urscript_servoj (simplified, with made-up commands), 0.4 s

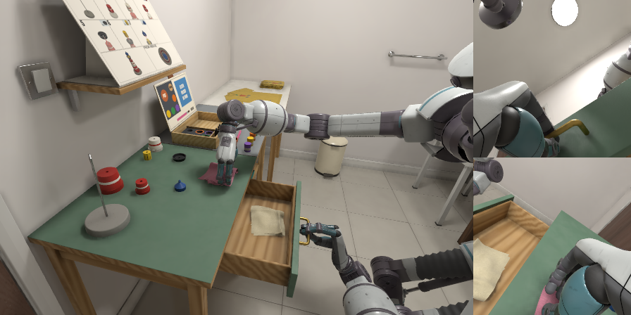R joints 101 32 -54 82 93 -83 -48, 814 -78 823, -1 -1 -100, -1 100 -1, 15, tips 22 41 152, 30 77 154, 6 78 154. L joints 60 33 -93 109 -113 -99 103, 507 10 719, 98 1 18, 18 -1 -98, 0, tips 20 -52 153, 26 -64 154, 6 -59 153. Torso joints 284. Base. Camera 611 691 1359, 19 -85 -49, -97 -24 3
right: servoj([1.7594, 0.5564, -0.9480, 1.4332, 1.6228, -1.4512, -0.8410])
right: rq_move(222)
right: set_thumb([0.022, 0.041, 0.152])
right: set_index([0.030, 0.077, 0.154])
right: set_middle([0.006, 0.078, 0.154])
left: servoj([1.0525, 0.5834, -1.6217, 1.8963, -1.9746, -1.7271, 1.7921])
left: rq_move(255)
left: set_thumb([0.020, -0.052, 0.153])
left: set_index([0.026, -0.064, 0.154])
left: set_middle([0.006, -0.059, 0.153])
set_torso([0.284])
set_base([0.000, 0.000, 0.0000])

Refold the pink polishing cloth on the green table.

right: servoj([1.7518, 0.5566, -0.9488, 1.4326, 1.6190, -1.4462, -0.8455])
right: rq_move(221)
right: set_thumb([0.022, 0.042, 0.153])
right: set_index([0.030, 0.076, 0.154])
right: set_middle([0.006, 0.077, 0.154])
left: servoj([1.0517, 0.5846, -1.6225, 1.8974, -1.9752, -1.7272, 1.7913])
left: set_thumb([0.024, -0.077, 0.142])
left: set_index([0.028, -0.046, 0.147])
left: set_middle([0.006, -0.053, 0.149])
set_base([0.000, 0.000, -0.0002])
